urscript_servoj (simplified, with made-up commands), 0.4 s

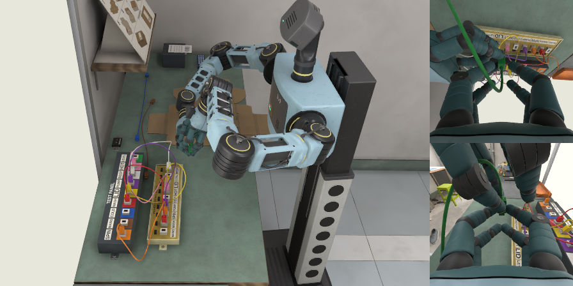R joints 56 55 -78 116 142 -30 9, 399 19 176, 0 98 -21, 100 0 0, 10, tips 19 -13 131, 19 14 131, -19 6 128, -19 -6 128. L joints 104 27 -90 123 79 -92 6, 412 31 221, 43 1 -90, -1 100 0, 20, tips 19 18 131, 19 -18 131, -19 -18 131, -19 18 131. Torso joints 689. Base. Camera 503 1174 1173, -12 -76 -64, -99 13 4
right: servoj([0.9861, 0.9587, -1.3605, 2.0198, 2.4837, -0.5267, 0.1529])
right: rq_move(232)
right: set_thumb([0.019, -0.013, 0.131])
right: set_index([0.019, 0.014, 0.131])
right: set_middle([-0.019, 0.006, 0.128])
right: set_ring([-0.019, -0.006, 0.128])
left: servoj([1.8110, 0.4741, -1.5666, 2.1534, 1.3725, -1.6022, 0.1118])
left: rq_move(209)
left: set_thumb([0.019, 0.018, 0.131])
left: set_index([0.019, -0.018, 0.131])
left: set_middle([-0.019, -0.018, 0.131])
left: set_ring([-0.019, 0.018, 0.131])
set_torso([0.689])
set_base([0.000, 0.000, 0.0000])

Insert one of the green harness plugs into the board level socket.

right: rq_move(255)
right: set_thumb([0.019, -0.005, 0.128])
right: set_index([0.019, 0.001, 0.125])
right: set_middle([-0.019, 0.003, 0.126])
right: set_ring([-0.019, -0.003, 0.126])
left: servoj([1.7996, 0.4733, -1.5829, 2.1534, 1.3447, -1.5899, 0.1153])
left: rq_move(255)
left: set_thumb([0.019, 0.011, 0.130])
left: set_index([0.019, -0.010, 0.130])
left: set_middle([-0.019, -0.009, 0.130])
left: set_ring([-0.019, 0.009, 0.130])
set_base([0.000, 0.000, 0.0002])
